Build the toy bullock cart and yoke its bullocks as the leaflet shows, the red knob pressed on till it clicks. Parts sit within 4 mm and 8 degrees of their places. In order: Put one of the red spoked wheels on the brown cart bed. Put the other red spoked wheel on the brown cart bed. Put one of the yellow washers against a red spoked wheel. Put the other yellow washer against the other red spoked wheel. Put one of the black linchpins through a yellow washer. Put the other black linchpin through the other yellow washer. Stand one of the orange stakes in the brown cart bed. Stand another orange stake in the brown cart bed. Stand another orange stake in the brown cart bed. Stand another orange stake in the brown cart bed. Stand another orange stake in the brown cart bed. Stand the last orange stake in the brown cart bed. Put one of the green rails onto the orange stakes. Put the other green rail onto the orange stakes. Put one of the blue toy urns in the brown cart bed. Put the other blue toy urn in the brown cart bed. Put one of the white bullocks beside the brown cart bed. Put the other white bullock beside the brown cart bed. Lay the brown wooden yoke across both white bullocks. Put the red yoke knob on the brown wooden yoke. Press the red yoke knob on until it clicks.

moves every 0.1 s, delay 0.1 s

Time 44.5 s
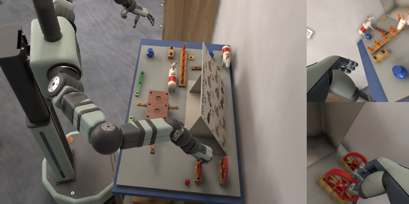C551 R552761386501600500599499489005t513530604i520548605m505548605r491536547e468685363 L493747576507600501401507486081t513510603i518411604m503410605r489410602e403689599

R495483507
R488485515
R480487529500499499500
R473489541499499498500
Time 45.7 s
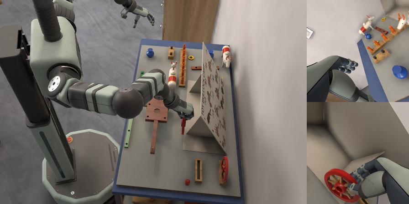C551 R538756439506600499600494492005t513530604i520548605m505547605r491536547e487671391 L493747576507600501401507486081t513510603i518411604m503411605r489410602e403689599

R498510554
R499511550
R499514535500500499500
R499516520e509514524
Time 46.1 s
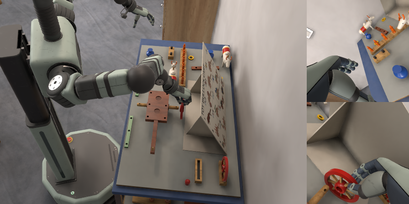C551 R538761459507600499600493493005t513530604i520548605m505547605r491536547e494673412 L493747577507600501401507486081t513510603i518411604m503410605r489410602e403689599

R499511507
Rt500511497m500493497r500501500
hold
hold
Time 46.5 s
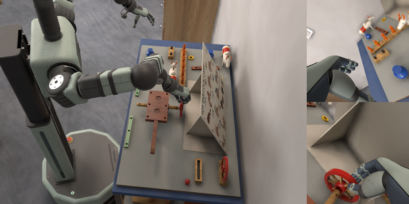C551 R538764461507600499599493493005t513529604i520548605m505547605r491536547e496675415 L493747576507600501401507486081t513510603i518411604m503410605r489410602e403689599

hold
hold
R500499498
hold
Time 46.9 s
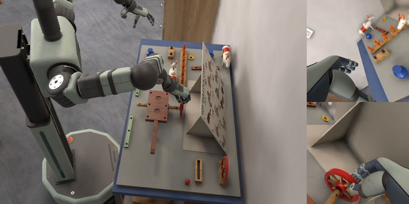C551 R538764461507600499599493493005t513530605i520548605m505547605r491536547e496675415 L493747576507600501401507486081t513510603i518411604m503410605r489410602e403689599

hold
hold
R499501498
R499503498500499499500
hold
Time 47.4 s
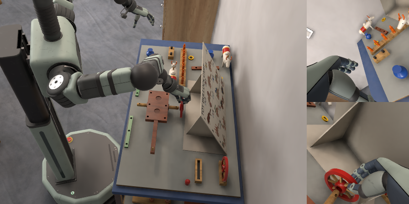C551 R539764461507600499599493493005t513530605i520548605m505547605r491536547e496675414 L493747576507600501401507486081t513510603i518411604m503410605r489410602e403689599

hold
hold
R498500499500500501500
R497500499500500502500
R496500499500500503500
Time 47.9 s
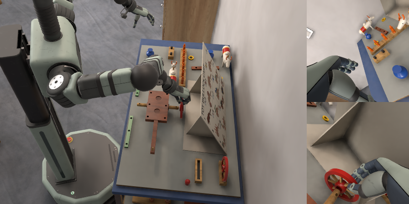C551 R538765461507600499600493494005t513530605i520548605m505547605r491536547e496676414 L493747576507600501401507486081t513510603i518411604m503410605r489410602e403689599

R495500499
R496499499501500502500
R497499499501500503500
R499499499501500503500
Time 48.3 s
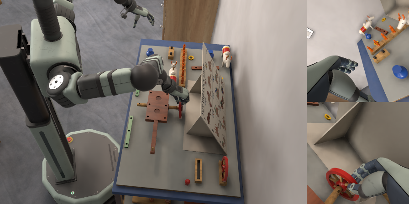C551 R537765461503600500600497494005t513529605i520548605m505547605r491536547e495675413 L493747576507600501401507486081t513510603i518411604m503410605r489410602e403689599

R499499499500500503500
R499499499500500503500
R499499499500500503500
hold
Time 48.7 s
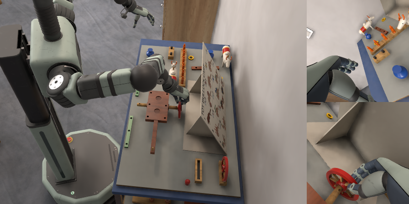C551 R536765461499600500600501494005t513529605i520548605m505547605r491536547e495675413 L493747576507600501401507486081t513510603i518411604m503410605r489410602e403689599

R499500499501500503500
R499500499501500503500
R499499499500500503500
R499499499500500503500i499497499m499493496
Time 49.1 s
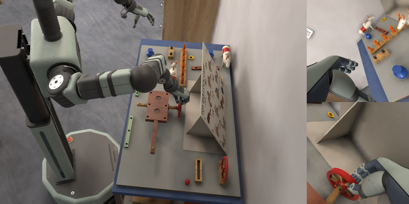C551 R536765461495600501600505494005t513529605i520548605m505547605r491536547e495675412 L493747576507600501401507486081t513510603i518411604m503410605r489410602e403689599

R499499499500500503500
R498500499501500503500
R496499499501500503500
R493499499500500504500
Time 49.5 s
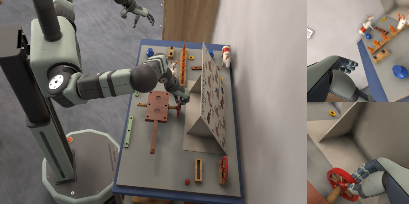C551 R536765461491600501599509494005t513529605i519548605m504546605r491536547e495675412 L493747576507600501401507486081t513510603i518411604m503410605r489410602e403689599

R492499499500500504500
R494499499
hold
hold
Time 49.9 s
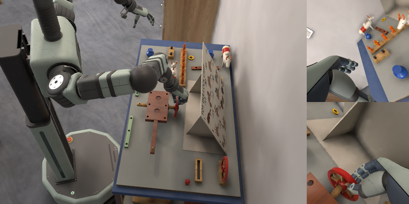C551 R534765461487599501599513494005t513529605i519548605m504546605r491536547e495675412 L493747576507600501401507486081t513510603i518411604m503410605r489410602e403689599

hold
R494499500500499501500
R490499500500498501500
R488499500500498501500t499512496
R487499500500498501500
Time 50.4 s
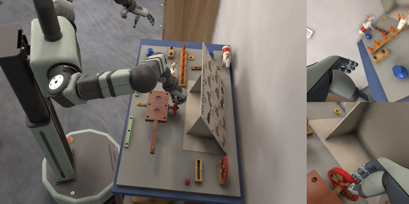C551 R531765461486599501599514496005t513529605i519548605m504546605r491536547e495674411 L493747576507600501401507486081t513510603i518411604m503410605r489410602e403689599

R489499500500498501500
R491499500
R494499499501499501500
hold
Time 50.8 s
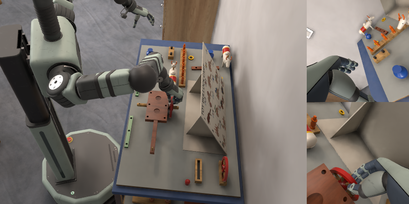C551 R527765462485599501599515498005t512529605i519548605m504547605r491536547e494674411 L493747576507600501401507486081t513510603i518411604m503410605r489410602e403689599

R499499498500500500500
R499499499
hold
hold
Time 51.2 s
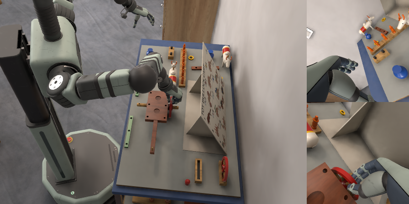C551 R527764462484599501599516498005t512529605i519548605m504547605r491536547e494674411 L493747576507600501401507486081t513510603i518411604m503410605r489410602e403689599

R499499499500500497500
R498500499500500495500t499509497i500497499m500495498
R498500499500500496500t500503499i500499500m500498499
Rt500499500i500501500m500501500
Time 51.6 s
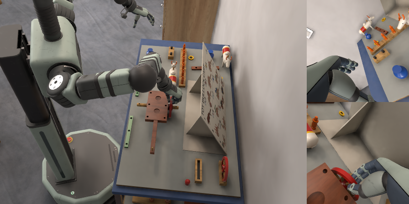C551 R527765462489599501599511498006t512529605i519548605m504547605r491536547e494673412 L493747576507600501401507486081t513510603i518411604m503410605r489410602e403689599

hold
Rt500499500i500501500m500501500
Rt500499500i500501500m500501500
Rt500497500i500503500m500503500
Rt500496500i500505500m500505500r500499502
Rm500505500r500499504
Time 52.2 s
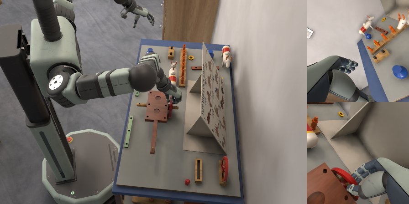C551 R527765462489599501599511498012t512526605i519551605m504550605r491536547e494673412 L493747576507600501401507486081t513510603i518411604m503411605r489410602e403689599

Ri500502500r500499504
Rt500500499m501502500r500499505
Rr500499504
Rr500499504
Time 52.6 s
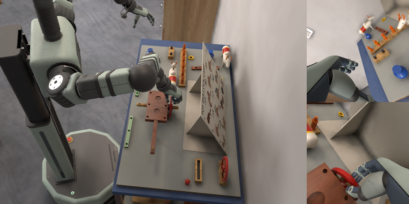C551 R527765462489599501599511498018t512524604i519554605m505554605r491535552e494673412 L493747576507600501401507486081t513510603i518411604m503410605r489410602e403689599

hold
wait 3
R499500498
hold
hold
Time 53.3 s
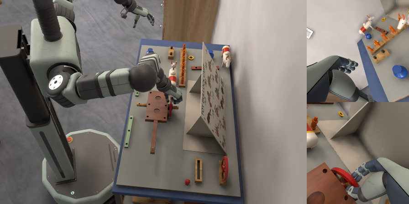C551 R527765462489599501599511498018t512524604i519554605m505555605r491534556e494673411 L493747576507600501401507486081t513510603i518411604m503411605r489410602e403689599

hold
R501489498t500497500i501503500m500503500
R503476496e494489493
R506464491500500499500e490484486
R508457485e487481481
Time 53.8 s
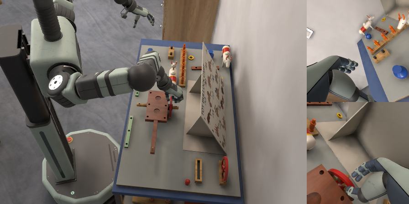C551 R528759461489599501599511498022t512522604i520557605m505557605r491534556e492669408 L493747576507600501401507486081t513510603i518411604m503410605r489410602e403689599

R510451482500501499500e484479479
R511449481e483480480
R511449481
R512448481
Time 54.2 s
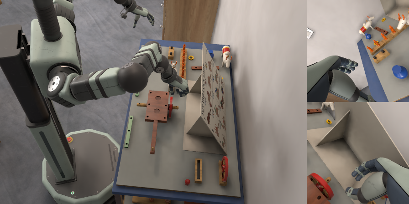C551 R532739454491600501600509497023t512521604i520557605m505558605r491534556e485661399 L493747576507600501401507486081t513510603i518411604m503410605r489410602e403689599

R512448479500501499500e478477490
R513449478e479478493
R516454474499501499500
R519460468499501499500
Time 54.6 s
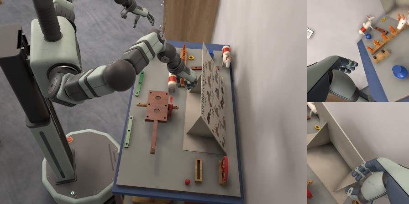C551 R538717446492600501600508496023t512521604i520557605m505558605r491534556e476652395 L493747576507600501401507486081t513510603i518411604m503410605r489410602e403689599

R524470461500501498500
R527480457500502498500
R529491453500502498500
R530496452500502498500
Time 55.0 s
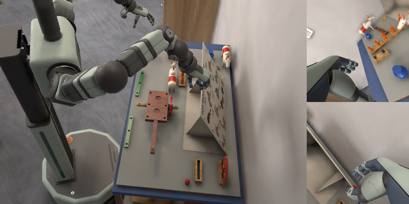C551 R548706429494600501600506494023t512521604i520557605m505558605r491534556e473653390 L493747576507600501401507486081t513510603i518411604m503410605r489410602e403689599

R530502453500502498500
R529506454499502497500
R527516456
R525525459500501498500
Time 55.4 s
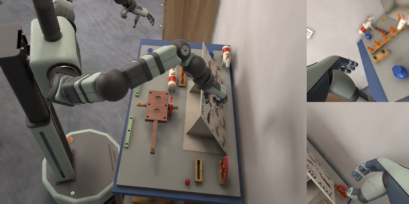C551 R560708410497600501600503492023t512521604i520557605m505558605r491534556e475657386 L493747576507600501401507486081t513510603i518411604m503410605r489410602e403689599

R521536466500501498500
R517543472500501498500e512527490
R514548476e512529490
R512549479500501499500
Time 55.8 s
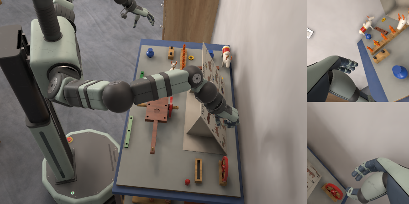C551 R569724396498600501600502491023t512521604i520557605m505558605r491534556e480668382 L493747576507600501401507486081t513510603i518411604m503411605r489410602e403689599

R511550480500501498500
R511550481500501498500
R511548481
R510545484500501499500
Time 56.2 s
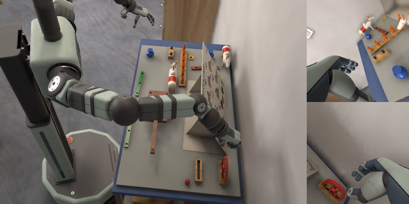C551 R574745388500600500599500489023t512521604i520557605m505558605r491534556e484679381 L493747576507600501401507486081t513510603i518411604m503410605r489410602e403689599

R507537488
R503526494
R500513498
hold
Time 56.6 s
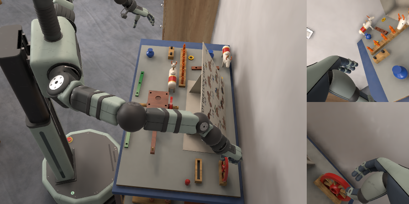C551 R577759383500600500599500489023t512521604i520557605m505558605r491534556e487685382 L493747576507600501401507486081t513510603i518411604m503410605r489410602e403689599

hold
hold
hold
hold
hold
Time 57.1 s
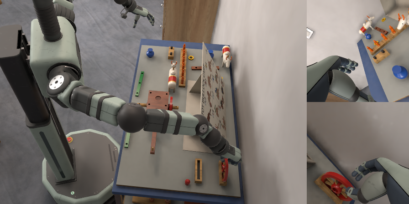C551 R577759383500600500599500488023t512521604i520557605m505558605r491534556e487685382 L493747576507600501401507486081t513510603i518411604m503410605r489410602e403689599

R499498501
hold
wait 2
R498505500
R498511500
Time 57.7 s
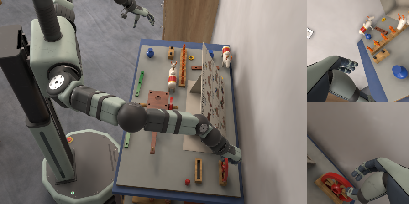C551 R577759384500600500599500489023t512521604i520557605m505558605r491534556e487685382 L493747576507600501401507486081t513510603i518411604m503410605r489410602e403689599

R498513499
R499511499
R499507500
hold
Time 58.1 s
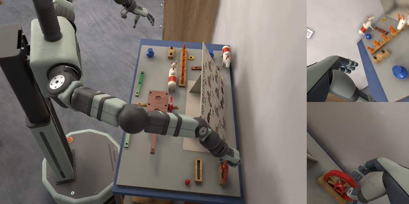C551 R577764384500600500599500488023t512521604i520557605m505558605r491534556e487688382 L493747576507600501401507486081t513510603i518411604m503410605r489410602e403689599

hold
Ri500499500m500499500
Rt500504500i500496500m500495500
hold
Ri500496500m500495500
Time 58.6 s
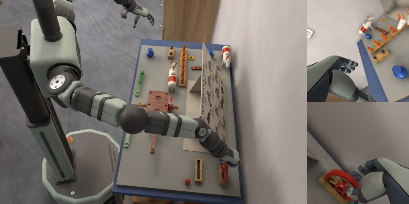C551 R577765384500600500599500489019t512523604i520555605m505555605r491534556e487688382 L493747576507600501401507486081t513510603i518411604m503410605r489410602e403689599

Rt500503500i500496500m500495500
Ri500496500m500495500
Rt500503500i500496500m500495500
Ri500495500m500495500
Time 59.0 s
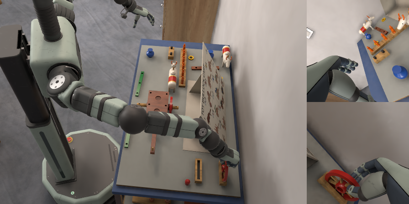C551 R577765384500600500599500489011t512526604i520551605m506549605r491534556e487688382 L493747576507600501401507486081t513510603i518411604m503410605r489410602e403689599

Rt500503500i500495500m500495500
Rt500498500i499495500m499500500
Rt500499500i499495500m500501499
Rt501504499i499499499m500497498
